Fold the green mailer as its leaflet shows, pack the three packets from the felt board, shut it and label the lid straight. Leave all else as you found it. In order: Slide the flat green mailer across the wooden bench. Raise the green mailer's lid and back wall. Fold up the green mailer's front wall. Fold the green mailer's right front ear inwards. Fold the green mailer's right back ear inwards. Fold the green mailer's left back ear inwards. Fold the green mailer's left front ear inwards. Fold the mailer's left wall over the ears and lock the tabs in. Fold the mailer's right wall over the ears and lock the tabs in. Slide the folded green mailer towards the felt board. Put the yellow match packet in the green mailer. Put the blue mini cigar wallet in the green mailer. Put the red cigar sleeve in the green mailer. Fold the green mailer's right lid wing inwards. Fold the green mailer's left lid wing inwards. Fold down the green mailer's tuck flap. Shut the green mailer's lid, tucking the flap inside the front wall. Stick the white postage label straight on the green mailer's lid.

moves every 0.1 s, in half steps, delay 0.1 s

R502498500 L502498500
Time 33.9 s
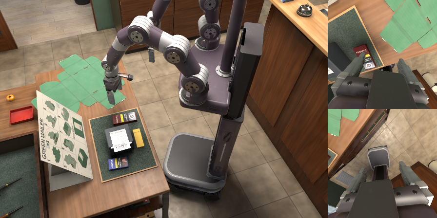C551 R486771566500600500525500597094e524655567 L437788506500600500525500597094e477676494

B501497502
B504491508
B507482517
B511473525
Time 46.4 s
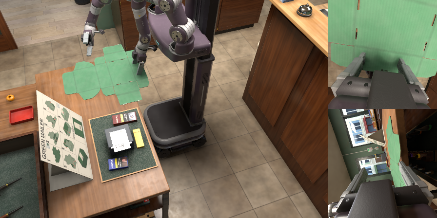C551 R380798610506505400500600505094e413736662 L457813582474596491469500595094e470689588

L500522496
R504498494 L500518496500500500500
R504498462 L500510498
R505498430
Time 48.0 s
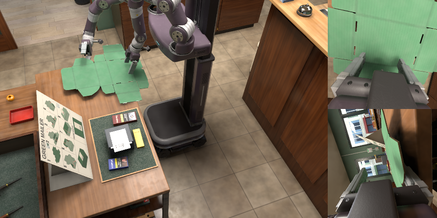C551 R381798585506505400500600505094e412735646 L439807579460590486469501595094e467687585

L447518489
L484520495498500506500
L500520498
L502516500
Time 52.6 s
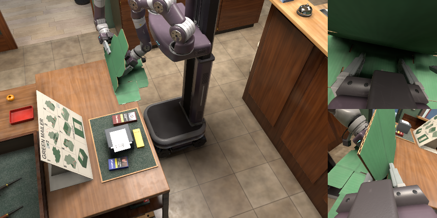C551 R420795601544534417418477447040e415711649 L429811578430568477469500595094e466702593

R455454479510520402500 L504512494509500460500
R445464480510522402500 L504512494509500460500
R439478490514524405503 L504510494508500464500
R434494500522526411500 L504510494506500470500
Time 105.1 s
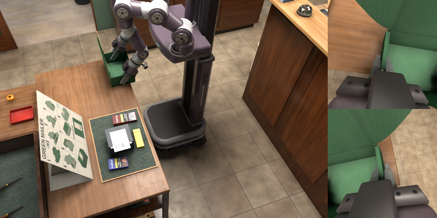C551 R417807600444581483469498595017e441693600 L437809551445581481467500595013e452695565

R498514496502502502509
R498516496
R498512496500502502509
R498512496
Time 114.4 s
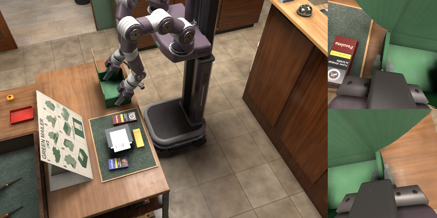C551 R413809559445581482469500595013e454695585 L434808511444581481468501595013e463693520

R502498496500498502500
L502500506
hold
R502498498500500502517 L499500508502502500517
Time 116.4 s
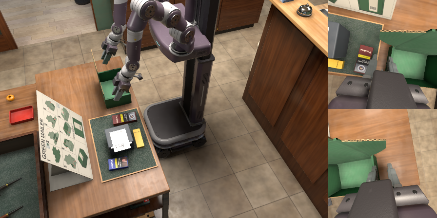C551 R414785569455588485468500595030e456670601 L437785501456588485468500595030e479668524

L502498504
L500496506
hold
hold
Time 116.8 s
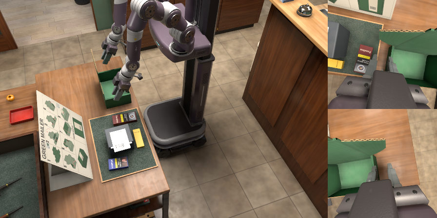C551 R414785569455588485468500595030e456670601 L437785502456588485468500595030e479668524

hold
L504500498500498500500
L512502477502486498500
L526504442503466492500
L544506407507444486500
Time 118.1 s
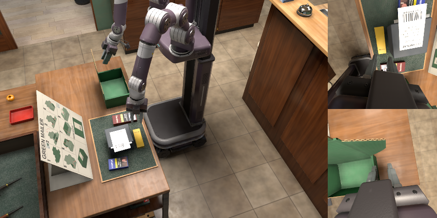C551 R414785569455588485468500595030e456671601 L469786463493599492401492489030e496677509

L514492497510476503500e514508493
Le504502496
hold
L500496502500500500500
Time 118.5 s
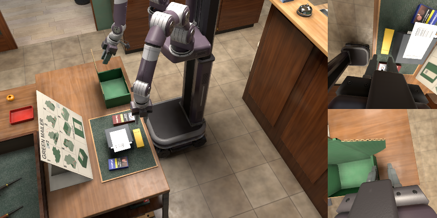C551 R414785569455588485468500595030e456670601 L472785462492600498404492473030e498678508

hold
R495496522500500502500 L502502502
R480492567500500506500 L500518504500500502500
R469490606497500510496 L496542504500500502522
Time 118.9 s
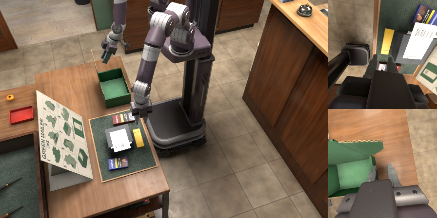C551 R412784575453587485468499595030e454669604 L472787462491600498404491473030e497679507

R468488620495500510500 L490576501
R466488622493498510493 L488586499
R464490616493492510500 L494554502
R465492604491482509497
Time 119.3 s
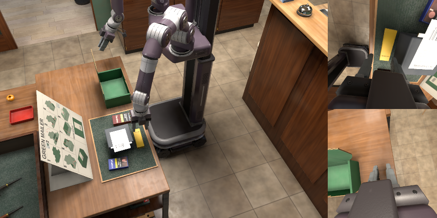C551 R403782599448583479465501593023e446666620 L470801462492600499404491473052e494690502

R466494590488464507500 L502498504
R465496580484450505500
R463494576482442505500
R463494572484440505500
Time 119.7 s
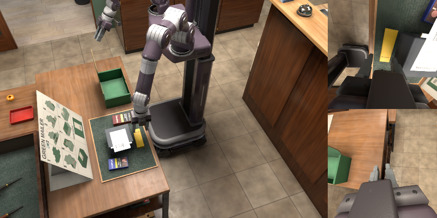C551 R395781617456577454436509576020e435669645 L470801462491600498404491473052e494690502

R464496566484440505500
R466500556484438505500
R470504534482438503500
R471508510484438503493
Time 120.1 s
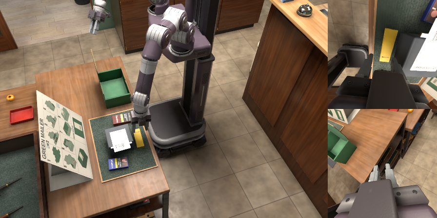C551 R387781628480568430409514539020e427679663 L470801462491600498404491473052e494690502

R472508496484440503500
R472508492482440505489
R472508492482440505500 L502498500
R476508494484448505494
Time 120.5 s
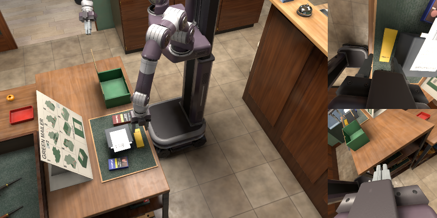C551 R380783627513558420401514494006e418697665 L470801462491600498404491473052e494690502

R486504495490470503500
hold
hold
hold
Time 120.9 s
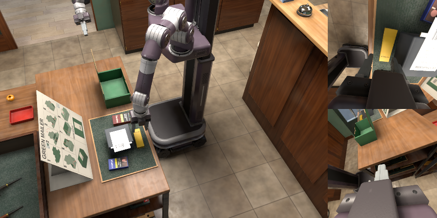C551 R379783626523555420403512480000e415705664 L470801462491600498404491473052e494690502

R502498500
hold
hold
hold
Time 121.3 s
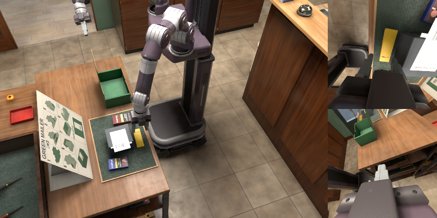C551 R379783626523555420403512480000e415704664 L470801462491600498404491473052e494690502

L502498500
R502496502 L502498498
hold
hold
L495512492
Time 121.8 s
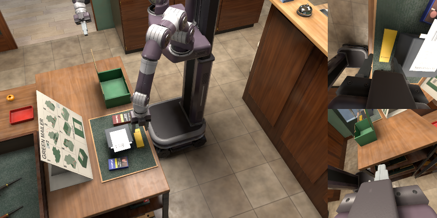C551 R378783626523555420403512480000e415704664 L470801462491600498404491473052e494690502

L491524485500498500500
L493530488
L496530494
L500530498
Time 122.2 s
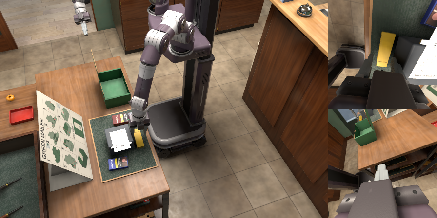C551 R379783626523555420403512480000e415704664 L468807459491600498404491472051e492696499

L500530500
L498522502502500494500
L496510500503500488500
L496504498503500490490
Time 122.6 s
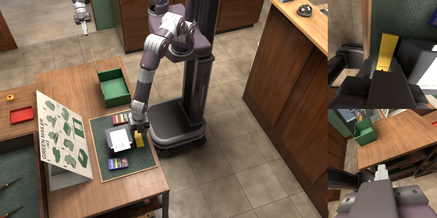C551 R379783627523555420403512480000e415704664 L468811459495600499404495472050e490700498

hold
hold
hold
hold
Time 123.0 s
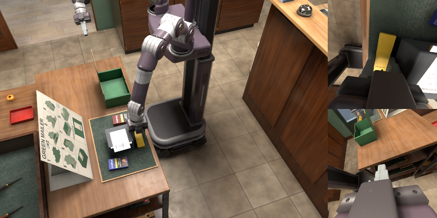C551 R378783626523555420403512480000e415704664 L467812459497600500404497471041e489701498

L502498500498502500460
hold
L502498502500500500500
hold
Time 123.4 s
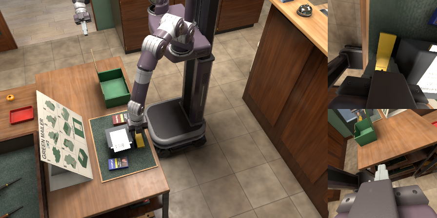C551 R378783626523555420403512480000e415704664 L467812459498600500404497472034e489700498

hold
L502498500
hold
L502490500
L508454503
L514412505
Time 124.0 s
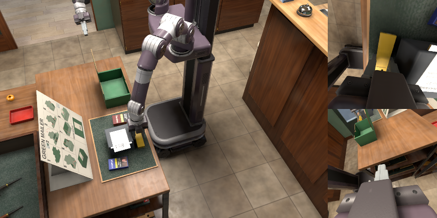C551 R378783626523555420403512480000e415704664 L468808459497600499404497472034e490697499

L516392507
L515394511502502500500
L500418530502516500500
L483444551502532498500
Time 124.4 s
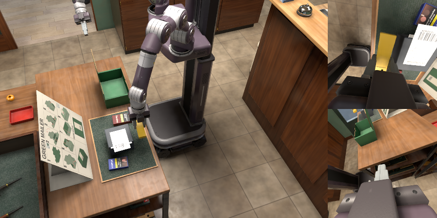C551 R379783627523555420403512480000e415704664 L470788462496600499403496477034e494681506

L467470574502546498500
L458486589502556498500
L454494597500562498500
L454496597502562500500
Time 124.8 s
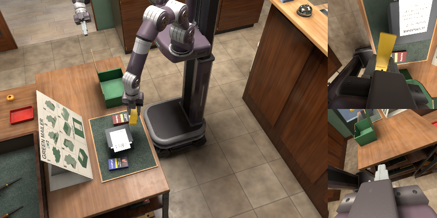C551 R378783627523555420403512480000e415704664 L461784479498600500401499515034e490675517

L454496595502562500500
L454496595502562500500
L456500597502562500500
L457504599502562500500
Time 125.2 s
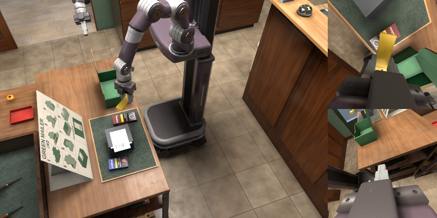C551 R378783627523555420403512480000e415704664 L451783500499600500418499557034e484672528

L455504599502562500500
L455506599502562500500
L458510597500560500500
L462518590500556500500
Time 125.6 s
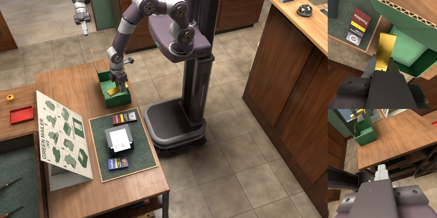C551 R378783627523555420403512480000e415704664 L441785520500600500451500587034e478672538

L476546563502538500500
L490578531502520500500
L497594510502508502500
L502594502
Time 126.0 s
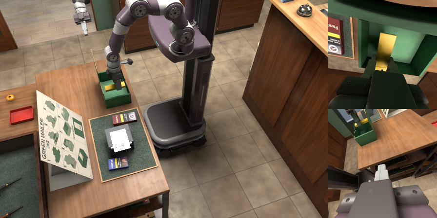C551 R378783627523555420403512480000e415704664 L437799529501600500468500595034e469682541

L504576500
L504550500
R504498500 L504524500
L504508500
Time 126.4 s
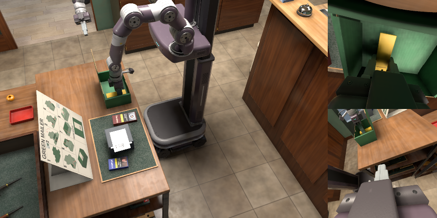C551 R378783627523555420403512480000e415704664 L437812529500600500468500595034e464691539

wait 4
L502500498
hold
L502498498
hold
hold
L502498500500500500512
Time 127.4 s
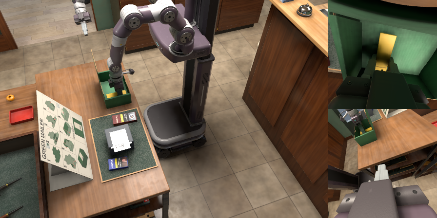C551 R378783627523555420403512480000e415704664 L437812529500600500468500595034e464691539

hold
L502492498
L502450498
L502406498
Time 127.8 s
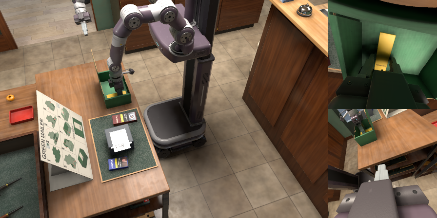C551 R378783627523555420403512480000e415704664 L437810529500600500468500595046e466688539

L504390494
L507396484
L513426455500502500500
L521458421500502502500
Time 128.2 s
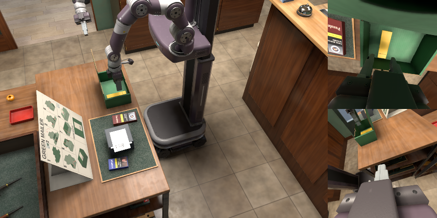C551 R379783627523555420403512480000e415704664 L437788526499600500468500595046e476673540

L529478398500504504500
L533486388500504504500
L536490384498504506500
L531490386496504506500
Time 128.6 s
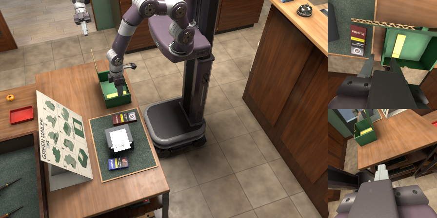C551 R378783627523555420403512480000e415704664 L443784505496600500471498596046e482673529

L511494392496504506500
L485498399495504508505
L456504405495506508500
L432508411495506510520
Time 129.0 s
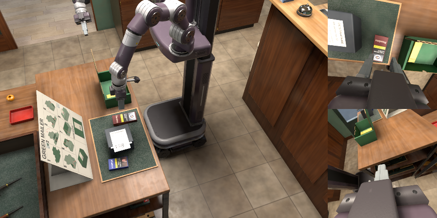C551 R379783627523555420403512480000e415704664 L443783483491600499474499597051e482679518

L419510415495506512500
L423508423495506512500
L451504451495504510500
hold
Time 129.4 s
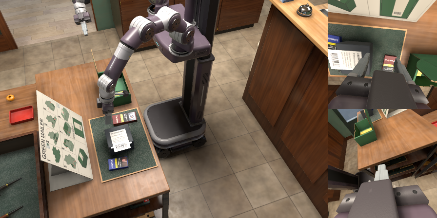C551 R378783626523555420403512480000e415704664 L427785466484599497479499598071e476691510

hold
hold
hold
hold
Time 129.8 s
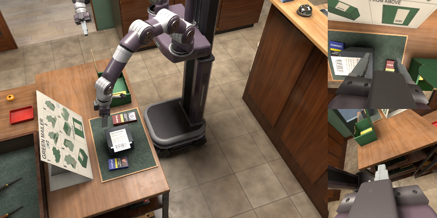C551 R379783627523555420403512480000e415704664 L427785465483598496479500598071e476690510

L500502500
L500500500
hold
hold
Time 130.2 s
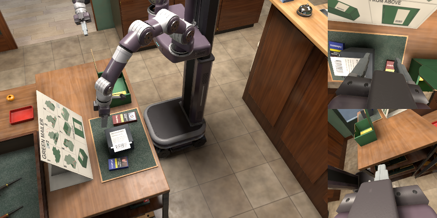C551 R379783627523555420403512480000e415704664 L426785465483598496479500598071e476691510

hold
B500503500
B501513500
B503527499
R505496492502500500500 L505504492502500500500 B505540498
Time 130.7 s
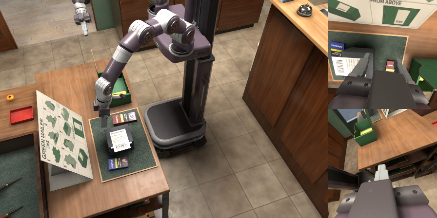C551 R379784624523555419403512480000e416704659 L427784463483598496479501598071e477691504

L505506488 B505550498
B506557498
B506561498
B506561498
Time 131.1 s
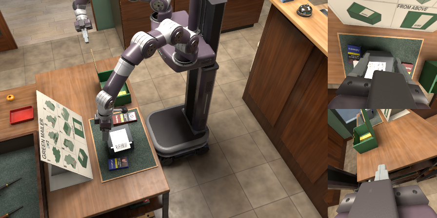C551 R385783602523555420403512481000e422704637 L431786440483598497480500598071e482691481

B506556498
B505547498
B504538498
B503524499
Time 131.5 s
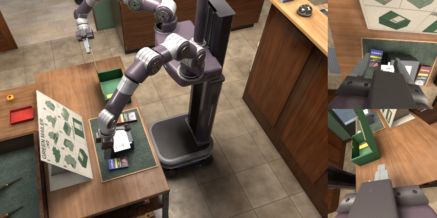C551 R390783580522556420402512482000e427704617 L436786418483598497480499598071e486691461

B501511500
hold
hold
hold
